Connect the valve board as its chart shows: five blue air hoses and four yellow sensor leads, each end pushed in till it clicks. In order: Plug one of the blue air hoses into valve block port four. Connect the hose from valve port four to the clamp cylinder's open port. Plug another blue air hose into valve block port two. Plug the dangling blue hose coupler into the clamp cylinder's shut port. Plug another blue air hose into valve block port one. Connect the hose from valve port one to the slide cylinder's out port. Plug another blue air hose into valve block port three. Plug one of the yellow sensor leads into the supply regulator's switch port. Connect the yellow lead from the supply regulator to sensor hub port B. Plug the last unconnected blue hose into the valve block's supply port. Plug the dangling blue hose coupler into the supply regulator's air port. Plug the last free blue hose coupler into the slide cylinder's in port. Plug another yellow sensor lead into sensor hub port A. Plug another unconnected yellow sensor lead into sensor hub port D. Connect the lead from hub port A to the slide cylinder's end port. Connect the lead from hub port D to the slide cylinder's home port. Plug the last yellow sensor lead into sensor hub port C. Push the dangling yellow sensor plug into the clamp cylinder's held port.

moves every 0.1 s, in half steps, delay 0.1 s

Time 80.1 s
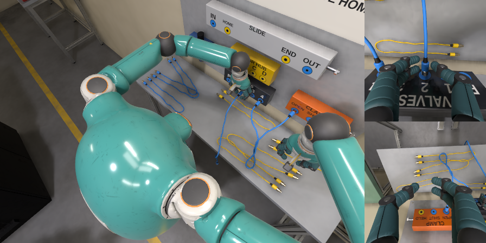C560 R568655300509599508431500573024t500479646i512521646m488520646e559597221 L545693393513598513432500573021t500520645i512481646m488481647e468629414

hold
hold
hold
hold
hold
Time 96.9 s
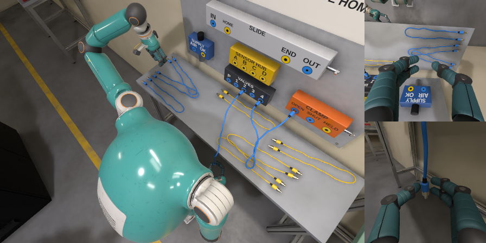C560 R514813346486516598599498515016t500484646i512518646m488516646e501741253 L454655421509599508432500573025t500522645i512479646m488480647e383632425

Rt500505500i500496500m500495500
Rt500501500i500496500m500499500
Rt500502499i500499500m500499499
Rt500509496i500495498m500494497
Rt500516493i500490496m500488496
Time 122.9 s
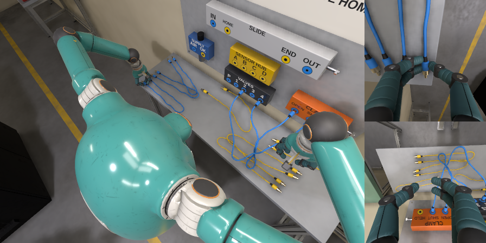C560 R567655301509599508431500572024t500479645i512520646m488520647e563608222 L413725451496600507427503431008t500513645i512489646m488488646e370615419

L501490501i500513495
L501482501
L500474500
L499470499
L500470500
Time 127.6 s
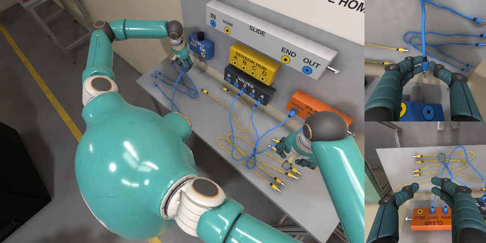C560 R567655301509599508431500572024t500479645i512520646m488520647e563608222 L483686435505600506427500569008t500513645i512489646m488488647e407622433

L570488447500520500500
L572488444500510500500
L572492441
L571496440
L568498440e580504489
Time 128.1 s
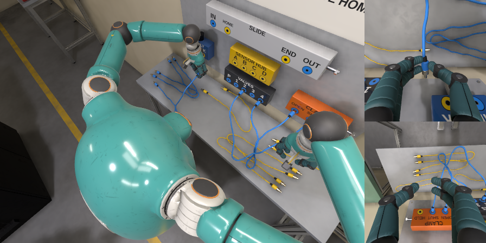C560 R567655301509599508431500572024t500479645i512520646m488520647e563608223 L500684421506600505436499577008t500513645i512489646m488488647e423625433

L565502437
L565508435
L565512435
L564514436
L564520447
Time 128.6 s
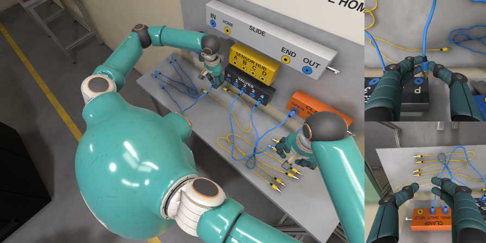C560 R567655301509599508431500572024t500479645i512520646m488520647e563608223 L519685402505600506436499577008t500513645i512489646m488488647e449629426

L564522466
L549520491
L532514510
L516508512
L506504508
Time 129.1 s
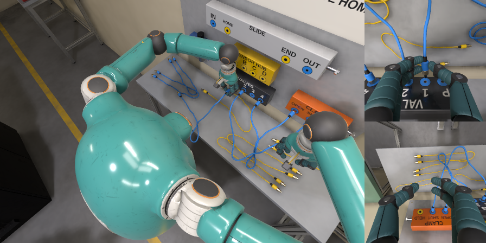C560 R567655301509599508431500572024t500479645i512520646m488520647e563608222 L532690397505600505436499577008t500513645i512489646m488488647e459632420

hold
hold
hold
hold
hold
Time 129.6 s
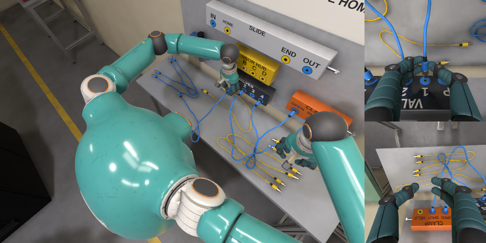C560 R567655301509599508431500572024t500479645i512520646m488520647e563608222 L532691398506600506436499577008t500513645i512489646m488488647e459632420

hold
hold
hold
L507502504500502500500
L513504509500504500500
L513504509
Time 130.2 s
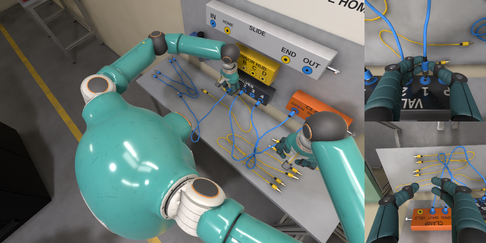C560 R567655301509599508431500572024t500479645i512520646m488520647e563608222 L534691399506600505437499578008t500513645i512489646m488488647e460632420

L509504508
L507504507
L507504507
L509502508
L507500507
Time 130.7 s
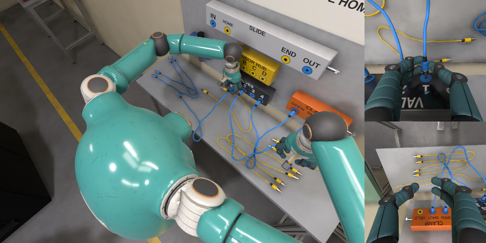C560 R567655301509599508431500572024t500479645i512520646m488520647e563608222 L536692401506600505438499578008t500513645i512489646m488488647e461632419

L504500504
hold
hold
L507500507t500474486i500520490m500523489
L512502514t500469480i500525486m500528485
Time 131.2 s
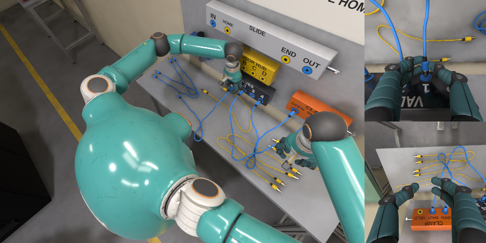C560 R567655301509599508431500572024t500479645i512520646m488520647e563608222 L537692401506600505438499578007t500513644i512489646m488488647e461632419

L516500518t500468480i500526486
L518500519
L521498525
L522500526
L522500526
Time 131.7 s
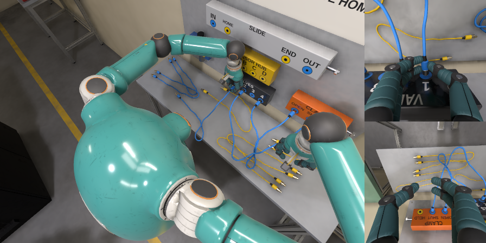C560 R566655301509599508431500572024t500479645i512520646m488520647e563608222 L538692402505600504438499579007t500512644i512489646m488488646e463633418

L517502520
hold
hold
L510502512
L505502507
L501502501e495492506
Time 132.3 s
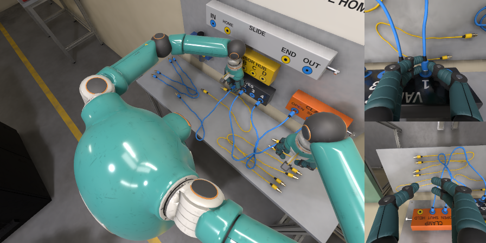C560 R567655301509599508431500572024t500479645i512520646m488520647e563608222 L538692403505600505438499579007t500512644i512489646m488488646e463632417

L499502499
hold
hold
Li500525486
L500498500t500477487i500518491m500520490
L491484489t500495497i500503497m500504497
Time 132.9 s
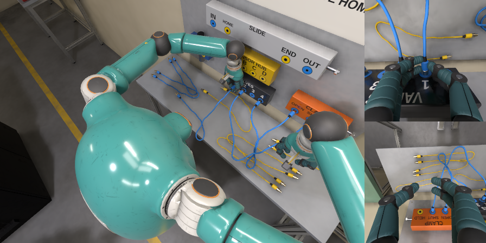C560 R567655301509599508431500572024t500479645i512520646m488520647e563608222 L538692403506600505438499578006t500512644i512489646m488488647e462631418

L475466477t500508501i500492500m500493500
L452446470t500510502i500490501m500491500
L435436479501498499500m500489502
L421442498t500506501i500494501
L411450514500498500500i500498500
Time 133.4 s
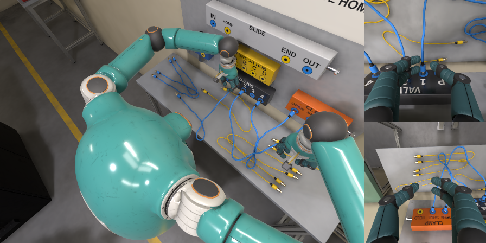C560 R567655301509599508431500572024t500479645i512520646m488520647e563608222 L527680398507600506437500578023t500521646i512480647m488480646e452625425

L406460526500496500500
L404468534
L404472537500498500500
L406472538500498500500
L404474540500496500500e394468509
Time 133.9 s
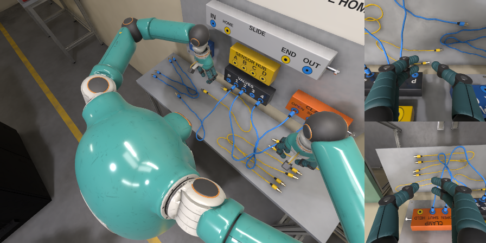C560 R567655301509599508431500572024t500479645i512520646m488520647e563608222 L504671405508599507436500577025t500522645i512479646m488479646e432621432

L404476540
L406474538500498500500
L406474538500498500500
L407476540501496501500
L407476540
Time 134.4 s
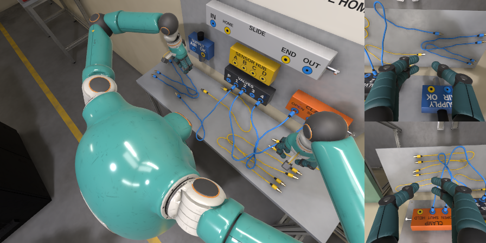C560 R567655301509599508431500572024t500479645i512520646m488520647e563608222 L479664417509599507434500575025t500522645i512479646m488479646e401612432

L407476540500498500500
L407474540501498499500
L413476537
L419480532500498500500
L436484528
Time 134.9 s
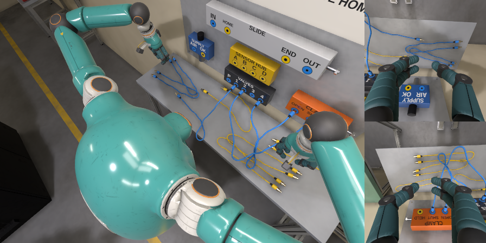C560 R567655301509599508431500572024t500479645i512520646m488520647e563608222 L452657428510599509432500573025t500522645i512479646m488479646e370598414

L456488519
L478494510
L493498505
hold
hold
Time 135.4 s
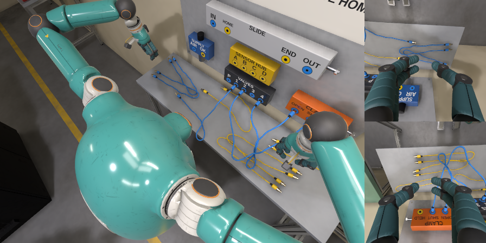C560 R567655301509599508431500572024t500479645i512520646m488520647e563608222 L444655432510599508432501573025t500522645i512479646m488479646e365594409

hold
B500505500
B499513501
B499521502
L493502505500500500500 B499526502
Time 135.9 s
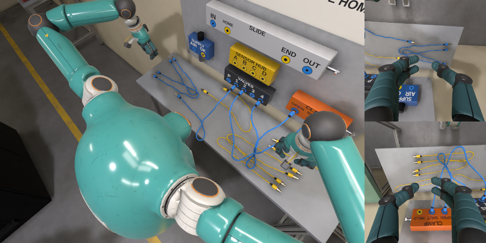C560 R565655303509599509431500572024t500479645i512520646m488520647e560608226 L442654434509599509431500573025t500522645i512479646m488479646e362594412

B499528502
L501500499 B499527502
B500522501
B500514501
hold
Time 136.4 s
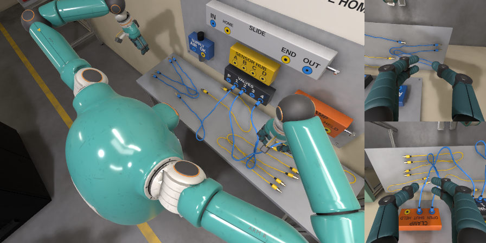C560 R555655314509599508430500572024t500479645i512520646m488520647e551608236 L430655444509599509431500572025t500522645i512479646m488479646e352594421

hold
R501502499 B500500500
R487508515500498500500
R471514535500496500500
R457524553500488500500
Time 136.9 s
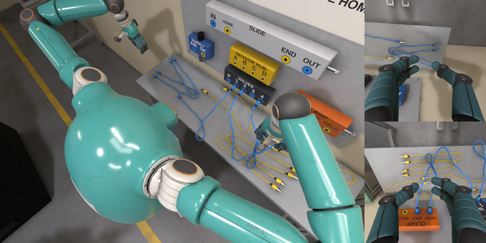C560 R553656317509599508429500571024t500479645i512520646m488520647e554612240 L430655444509599509431500572025t500522645i512479646m488479646e352594421

R446532562499480501500
R440534569500474503500
R436534577500470503500
R434536575499470501500
R437536572500470500500
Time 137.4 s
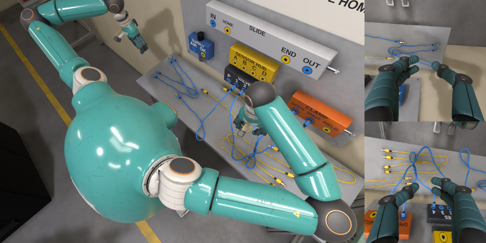C560 R538665335505599509416500554024t500479645i512520646m488520647e564627267 L430655444509599509431500572025t500522645i512479646m488479646e352594421

R435536574501468501500e505516599
R437534572500468503500e497510598
R438534574499470501500e489522598
R437536575499470501500
R435534574500470503500
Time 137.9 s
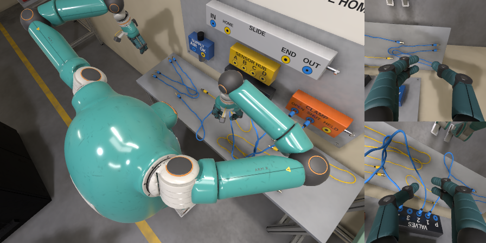C560 R521674356502600509404500528024t500479645i512520646m488520647e563633295 L430654444509599509431500572025t500522645i512479646m488479646e352594421

R437538572500470503500
R437536572501470501500
R437534572500470500500
R435536574500468500500
R438536574499470501500
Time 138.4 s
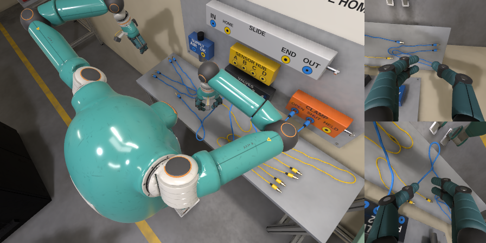C560 R504684376499600507400499499024t500479645i512520646m488520647e552640319 L430655444509599509431500572025t500522645i512479646m488479646e352594421

R438538574499470501500
R440536572501470501500
R437538572501468501500
R438538574500468500500
R440540572500470500500
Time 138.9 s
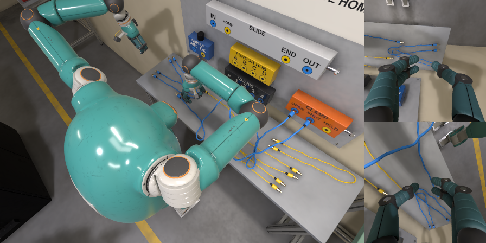C560 R487694396496600505405497470024t500479645i512520646m488520647e535643338 L430655444509599509431500572025t500522645i512479646m488479646e352594421

R440542572500470500500
R441544571500470500500
R444546568500472500500
R449552559500480500500
R457554550500488500500
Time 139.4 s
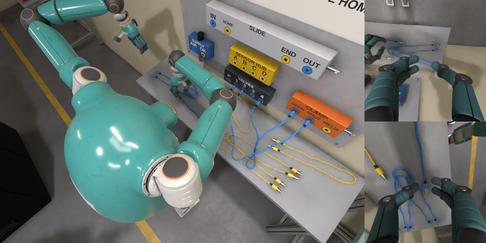C560 R472707416495600502416496446024t500479645i512520646m488520647e511645352 L430655444509599509431500572025t500522645i512479646m488479646e352594421

R471544535
R484532521503498500500
R495520509
R499510504
hold
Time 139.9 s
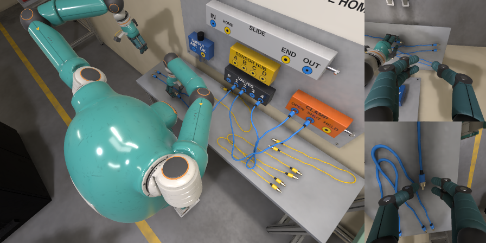C560 R466716423495600502418497442024t500479645i512520646m488520647e500647354 L430655444509599509431500572025t500522645i512479646m488479646e352594421

hold
hold
hold
R507514501
R513526501500498500500
R510532498
